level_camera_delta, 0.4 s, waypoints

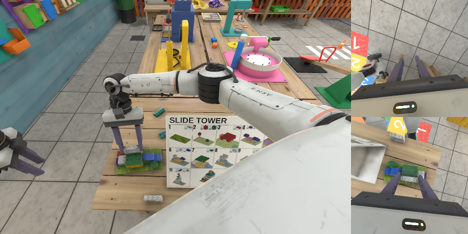R -176 517 268, 4 92 -38, -99 -1 -12, 63. L -516 532 199, 0 100 0, -46 0 89, 41. Base. Head -29 50. Camera 611, 0 77 64, 100 0 0

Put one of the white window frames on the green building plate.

R500504500500500500490 L500500500 B500500500
